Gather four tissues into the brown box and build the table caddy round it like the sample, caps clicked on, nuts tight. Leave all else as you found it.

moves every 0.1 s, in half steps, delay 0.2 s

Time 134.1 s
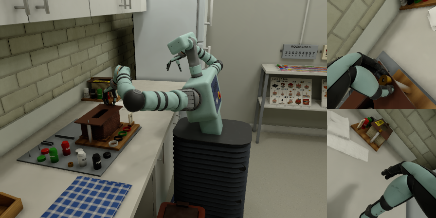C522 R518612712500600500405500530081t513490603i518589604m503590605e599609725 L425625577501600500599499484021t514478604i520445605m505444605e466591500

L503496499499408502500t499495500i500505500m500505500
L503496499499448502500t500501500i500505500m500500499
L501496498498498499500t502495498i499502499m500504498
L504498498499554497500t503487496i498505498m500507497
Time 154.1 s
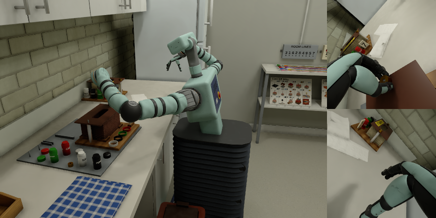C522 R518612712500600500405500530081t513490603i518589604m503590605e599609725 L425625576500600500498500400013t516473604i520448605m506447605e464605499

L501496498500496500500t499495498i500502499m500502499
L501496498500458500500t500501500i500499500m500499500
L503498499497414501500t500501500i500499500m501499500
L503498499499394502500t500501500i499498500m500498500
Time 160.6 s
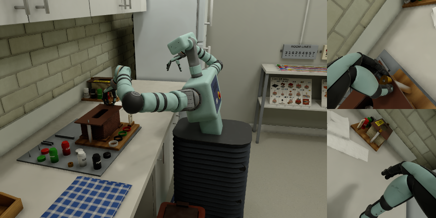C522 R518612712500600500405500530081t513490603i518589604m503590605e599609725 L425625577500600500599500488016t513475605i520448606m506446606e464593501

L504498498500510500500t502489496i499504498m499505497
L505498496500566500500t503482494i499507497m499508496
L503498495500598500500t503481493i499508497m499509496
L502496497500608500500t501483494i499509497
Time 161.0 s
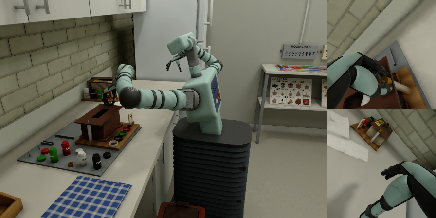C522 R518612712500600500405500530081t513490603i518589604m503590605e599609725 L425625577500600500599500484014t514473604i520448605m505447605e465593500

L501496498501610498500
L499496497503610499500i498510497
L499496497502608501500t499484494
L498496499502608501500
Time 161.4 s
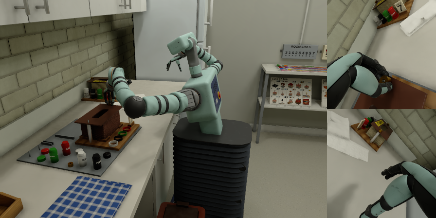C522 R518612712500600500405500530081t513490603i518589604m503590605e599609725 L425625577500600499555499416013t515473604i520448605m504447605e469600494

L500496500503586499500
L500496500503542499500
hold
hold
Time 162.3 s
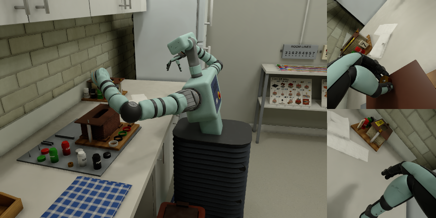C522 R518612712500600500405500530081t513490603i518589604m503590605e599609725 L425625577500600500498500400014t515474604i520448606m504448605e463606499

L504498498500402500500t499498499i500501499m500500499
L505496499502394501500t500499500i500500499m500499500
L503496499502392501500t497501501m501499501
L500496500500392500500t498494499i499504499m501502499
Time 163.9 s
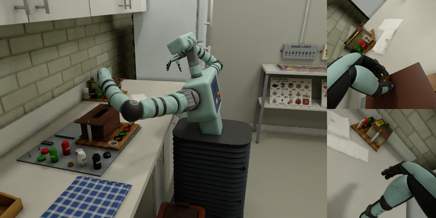C522 R517612712500600500405500530081t513490603i518589604m503590605e599609725 L425625577500600500500500400012t518473604i520448605m505448604e464605498

Lt494485494m500504498
hold
hold
L502494501
Lt493485495
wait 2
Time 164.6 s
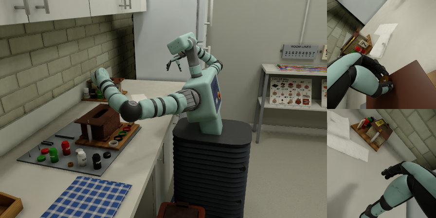C522 R518612712500600500405500530081t513490603i518589604m503590605e599609725 L425625577500600500499500400013t517473604i520448605m505448604e464605499

L502496501499504502500t496492498i499504499m500502500
L502496501499498502500t501500500i500499500m500501500
L502496501500458500500t500501500m500499500
L503496499500414500500t500499499m500500499
L504496498500396500500t500499499i500499500m500499499
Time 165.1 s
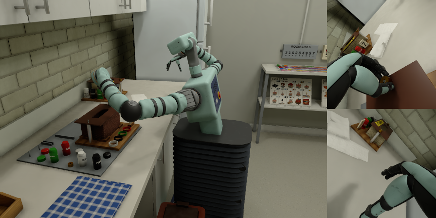C522 R518612712500600500405500530081t513490603i518589604m503590605e599609725 L425625577500600500512500401016t518476605i520448605m505447604e466603497

L503496499500394500500t496500500i500501501m500498501
L503498499502392501500t496498500i499500501m500500501
L501496498502398501500t497491498i499503499m500504499
L500496500502434501500t500484495i498507497m500508497
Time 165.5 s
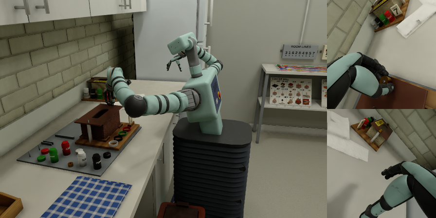C522 R518612712500600500405500530081t513490603i518589604m503590605e599609725 L425625577500600499580499440017t514476604i520447606m505445605e469596495

L500496500502480501500t502483494i499508497m499509496
L502496497500538500500t503482494m499509497
L502496497500586500500
L501496498501606498500
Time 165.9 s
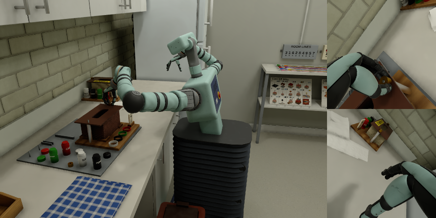C522 R518612712500600500405500530081t513490603i518589604m503590605e599609725 L425625577500600499589500454013t513473604i520449604m505446605e468595496

L499496497501610498500t499487495i499506498m500506497
L500496500502610501500t495491497i499506498m501504498
L502496501502600501500t493490496i499507498m501505498
L502496501502562501500t491488496m501506498
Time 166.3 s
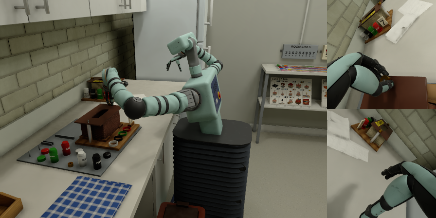C522 R518612712500600500405500530081t513490603i518589604m503590605e599609725 L425625577500600499526499403011t520471603i520448605m504448604e467601495

L498496499501522498500t491486494m500507497
Lt495486495
L499496497500500500500t496486495i499505499m500507498
Lm500508497
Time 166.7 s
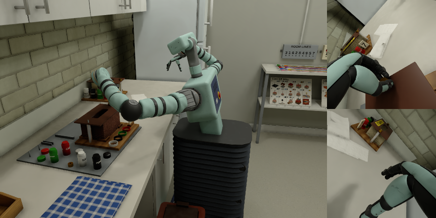C522 R518612712500600500405500530081t513490603i518589604m503590605e599609725 L425625577500600500499500400007t519469603i520452604m505448604e464604499

Lt496486495
Li499505498m500509497
Lt495488495i499504498m500508497
Lt494497499i500498500m500503499
Lt493507501i500492501m500497500
Lt493510501i501490501m501495500
Lt493510501i500491501m501495500
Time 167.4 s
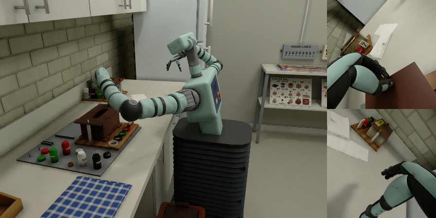C522 R518612712500600500405500530081t513490603i518589604m503590605e599609725 L425625577500600500499500400010t519471604i520450604m505446605e464604498

Lt494508500i500496500
Lt498503500i500499500m500499500
Lt501500500
L503498499500476500500t501499500
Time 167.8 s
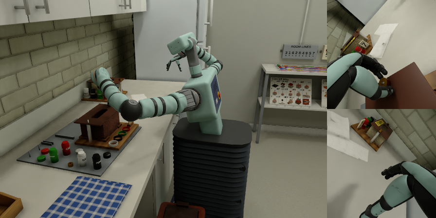C522 R518612712500600500405500530081t513490603i518589604m503590605e599609725 L425625577500600500499500400026t511480604i520442605m506442605e464604499

L503498499500434500500
L504496498500406500500
L504496498500398500500
L503498499500396500500t500498500
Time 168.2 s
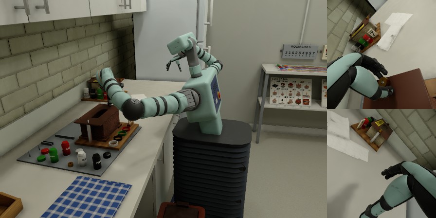C522 R518612712500600500405500530081t513490603i518589604m503590605e599609725 L425625577500600500541500409025t512480604i520442605m505442605e469599494

L502498501500396500500t501491498i499503499m500505498
L500496500501420503500t502483495i499508498m499510497
L501494498501462503500t502478492i499510497m499513495
Lt502484494m499511496
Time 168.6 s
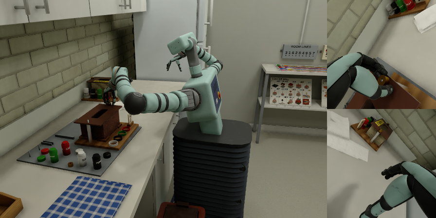C522 R518612712500600500405500530081t513490603i518589604m503590605e599609725 L425625577500600500591500458016t513472603i520446604m506442605e468594496

L503496495i499506499m499513496
Lt501486495i499506499
Lt500486495i499507498m500515495
Lt500485494i499508497m500516494
hold
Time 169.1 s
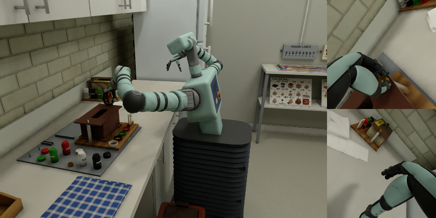C522 R518612712500600500405500530081t513490603i518589604m503590605e599609725 L425625578499600500593501462010t515468602i520449604m506442605e468593497

L503496495500508500500i499507498
L503496495500522500500t499485494
L503498495498534499500
L503498495498536499500
L503496495501536498500
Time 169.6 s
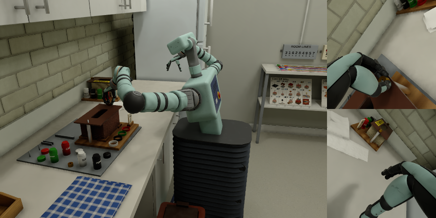C522 R518612712500600500405500530081t513490603i518589604m503590605e599609725 L425625577499600500588501452010t516468602i520449604m506443605e469594495

L502496497501538498500t497485494i498508498m499516494
L502498497500538500500
L502498497500538500500t498484493i498508498m500514495
L502496497500538500500
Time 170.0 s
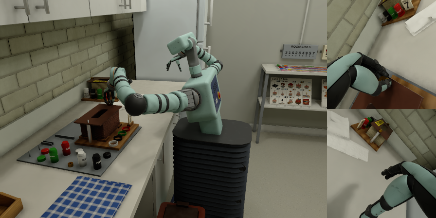C522 R518612712500600500405500530081t513490603i518589604m503590605e599609725 L425625577500600500572500430007t518467602i519451604m505444605e470596493

L502498497500538500500
L504498498501538498500
L504496498501538498500
L501496494500530500500t496491496i500507497m499514495
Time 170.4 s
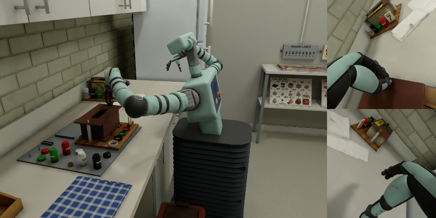C522 R518612712500600500405500530081t513490603i518589604m503590605e599609725 L425625577499600500550500413002t520463601i519452604m505445605e470599494

hold
L501496494500504500500t496492497i499507497
Lm500513494
L500498493
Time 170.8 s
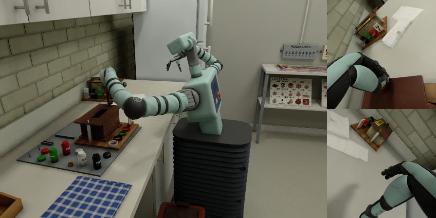C522 R518612712500600500405500530081t513490603i518589604m503590605e599609725 L425625578500600500535500406000t520458599i520453604m504448605e469600494

Lt496494497i499508497m500511495
Lt494505501i500501499m500505497
Lt493517504i501494500m501497499
Lt493521505i501491501m501494500
Lt492523505m501494500
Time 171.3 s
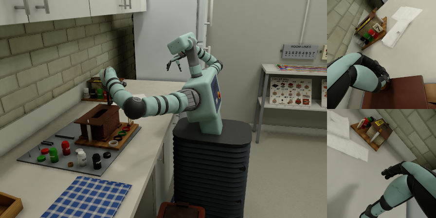C522 R518612712500600500405500530081t513490603i518589604m503590605e599609725 L425625578500600500535500406000t519459599i520450604m505447605e468600494

Lt492523505
Lt492519502m500499500
Lt498504501
L500496500t501497500
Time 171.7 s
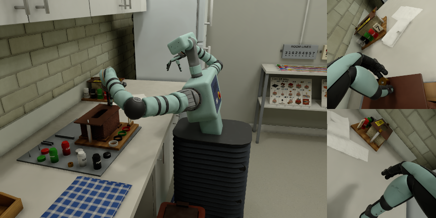C522 R518612712500600500405500530081t513490603i518589604m503590605e599609725 L425625577500600500535500406029t511483605i520442606m506442605e469600494

L497496501t502494500
L496496500500478500500
L498498499498436499500
L503498499500406500500
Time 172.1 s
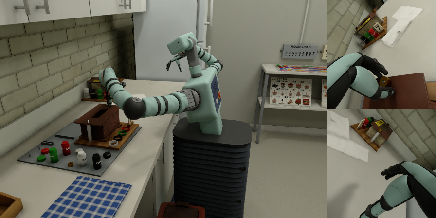C522 R518612712500600500405500530081t513490603i518589604m503590605e599609725 L424625577500600500541500409025t512480605i520442606m505442605e469599494

L504496500501398503500
L503496499500398500500t501496499i499503499m500501499
L500496500500398500500t501487497i499507498m500505498
L500496500501420503500t502480494i498510497m500509497
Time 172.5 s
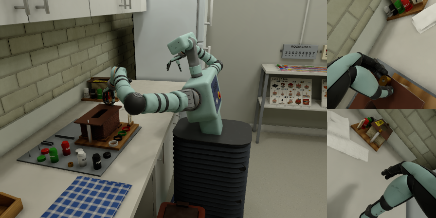C522 R518612712500600500405500530081t513490603i518589604m503590605e599609725 L424625577501600500592499461024t513479605i520443605m505442605e467594497

L500496500501462503500t502480493i499510497m499509497
L501496498t502488496i499505499m499505499
L502496497t501492498i500503500m500503500
Lt502486495i499506498m500506498
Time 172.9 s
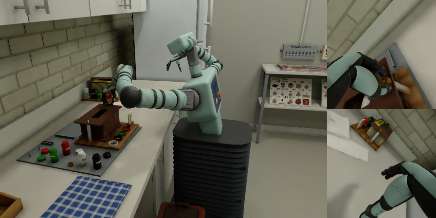C522 R518612712500600500405500530081t513490603i518589604m503590605e599609725 L424625577499600500600501496014t513473604i520448604m505446604e464590503

Lt503481493i499509497m500509497
Lt502483494i499507498m500507497
Lt502482494i499508498m500508497
L502496497500508500500
L501496498500522500500i498509497m499509497
L501498498500532500500
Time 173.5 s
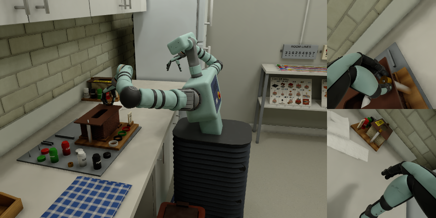C522 R518612712500600500405500530081t513490603i518589604m503590605e599609725 L424625577499600500600501495014t513473604i520448605m506446604e464591502

L502498497500536500500t501480493
L502496497500536500500t501478491i499511496m500510496
L501498498500536500500t499481493i499510497m500509497
L501498498501536498500t498479491i498511496m501510496
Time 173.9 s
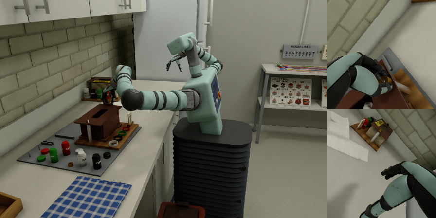C522 R518612712500600500405500530081t513490603i518589604m503590605e599609725 L424625577499600500596501471013t516472604i520448605m504447605e467593498

L501498498501536498500t496479491
L502498501500536500500m501509496
L503498502500536500500t495479491
L503498502500538500500
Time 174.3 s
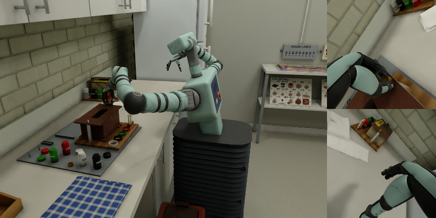C522 R518612712500600500405500530081t513490603i518589604m503590605e599609725 L424625576500600500584500446012t518472604i520447605m504448604e469595495

L502498504501538498500
L502496504501528498500t493480491
L504496505500514500500
hold
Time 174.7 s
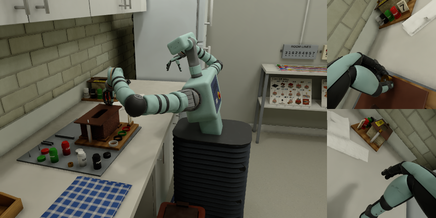C522 R518612711500600500405500530081t513490603i518589604m503590605e599609725 L423625576500600500567500426012t518472604i520447605m504448604e470597494

Lt491479491m501507497
hold
Lt495489496i499506498m501503498
Lt501500500i500501500m500500499
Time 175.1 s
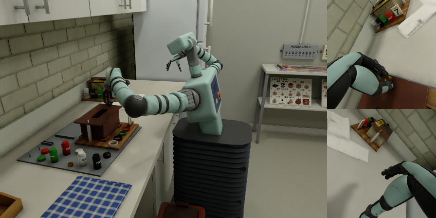C522 R518612711500600500405500530081t513490603i518589604m503590605e599609725 L423625576499600500565500424012t518473604i520447605m504449604e470597494

Lt501501500i500499500m500499500
Lt500501500i500498500m500498500
Lt499501500i500497500m500497500
L503498499t500502500i500497500m500497500
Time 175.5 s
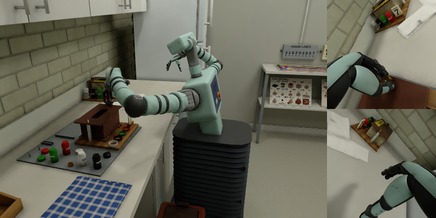C522 R518612712500600500405500530081t513490603i518589604m503590605e599609725 L423625577499600500565500424016t518475604i520446605m504447604e470597494

Lm500498500
hold
Lt498501500
Lt496502500m501499501
L501498498500482500500t495498500
L501498498500452500500t497492499i500503500m501502500
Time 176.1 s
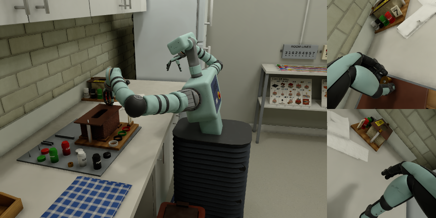C522 R518612712500600500405500530081t513490603i518589604m503590605e599609725 L424625577500600500564500424021t517477604i520443605m504444604e470597494

L503496499500448500500t498497500i500501500m501501500
L502496501502472501500t499502500
L500496500m500499500
Lt500502500
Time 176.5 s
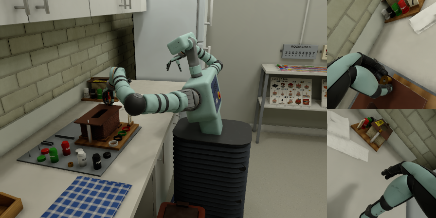C522 R518612712500600500405500530081t513490603i518589604m503590605e599609725 L424625577500600500583500445018t512476604i520445605m505445605e469595495

Li500504500m500505500
Lm500504500
Li500504500m500505500
Li500505500m500499500
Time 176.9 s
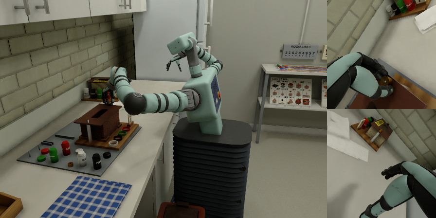C522 R518612712500600500405500530081t513490603i518589604m503590605e599609725 L423625577500600500584501446019t512478604i520447605m505447605e469595495

Lt501499500i500501500m500501500
Lt501491498i499503499m500504498
Lt501488497i499504498m500506498
Lt501488497i499505498m500506497
Lt501487496i499506498m499507497
Lt501485496i499507498m499508497
L503496499500508500500t502485495i499507497
L503496499500524500500t502484495i498508497m500509497
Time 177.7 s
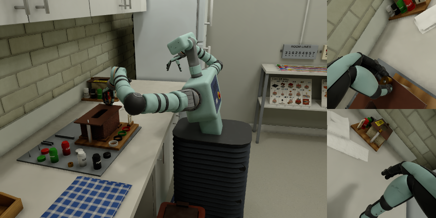C522 R518612712500600500405500530081t513490603i518589604m503590605e599609725 L423625577500600500584501446014t512475604i520449605m505448605e469595495

L501498498500534500500t502483494i498508497
L501498498500536500500
L503496499500536500500t500483494i499509497m500509496
L503496499500536500500t498482494
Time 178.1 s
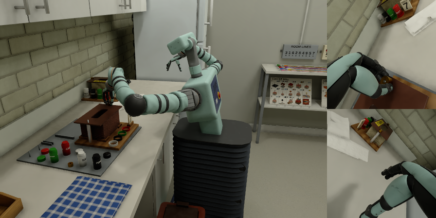C522 R518612712500600500405500530081t513490603i518589604m503590605e599609725 L423625577500600500570500428013t515475604i520449605m505449605e470596494

L503498499500536500500
L503498499500536500500t496484495i498508498
L503496499500536500500t496482493i498509497m500509496
L503496499500536500500t495480492i498511496m500510495
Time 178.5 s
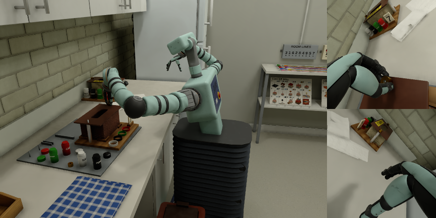C522 R518612712500600500405500530081t513490603i518589604m503590605e599609725 L423625577500600500547500412012t517474604i520449605m505449605e469599494

L503498499500536500500t494479491i498512495
L503498499500536500500t492479492
L504496498500528500500
L504496498500514500500
